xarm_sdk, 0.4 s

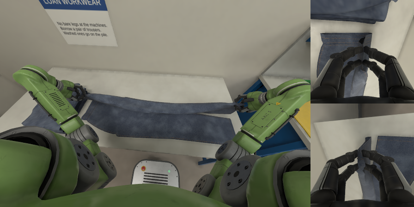R 482 -454 159, 40 1 -92, -92 0 -40, 0, tips 18 -12 145, 18 4 143, -18 6 143, -18 -9 145. L 477 511 157, 40 0 -92, 92 0 40, 0, tips 19 8 144, 18 -4 143, -18 -8 144, -18 8 144. Base. Camera 105 6 665, 56 5 -82, 9 -100 0
right.set_servo_cartesian([481.8, -454.4, 158.7, -156.3, 0.5, -90.1])
right.set_gripper_position(0)
right.move_thumb(17.8, -12.0, 144.9)
right.move_index(18.4, 3.8, 142.8)
right.move_middle(-18.4, 6.4, 143.1)
right.move_ring(-18.4, -9.5, 144.9)
left.set_servo_cartesian([476.8, 510.9, 157.4, 156.3, -0.1, 89.8])
left.set_gripper_position(0)
left.move_thumb(18.8, 8.4, 144.3)
left.move_index(18.4, -4.4, 143.1)
left.move_middle(-18.4, -7.8, 144.2)
left.move_ring(-18.4, 8.2, 144.2)
base.move(0.0, 0.0, 0.0)

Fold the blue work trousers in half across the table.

right.set_servo_cartesian([460.7, -454.8, 129.9, -152.3, 0.1, -90.1])
right.move_thumb(18.1, 9.0, 133.3)
right.move_index(18.4, -21.7, 126.5)
right.move_middle(-18.4, -20.6, 126.7)
right.move_ring(-18.4, 21.7, 125.7)
left.set_servo_cartesian([453.4, 513.5, 125.3, 152.3, 0.0, 90.1])
left.move_thumb(18.4, -11.8, 132.6)
left.move_index(18.4, 21.4, 126.7)
left.move_middle(-18.4, 22.1, 125.9)
left.move_ring(-18.4, -22.0, 125.7)
base.move(0.1, 0.0, 0.0)
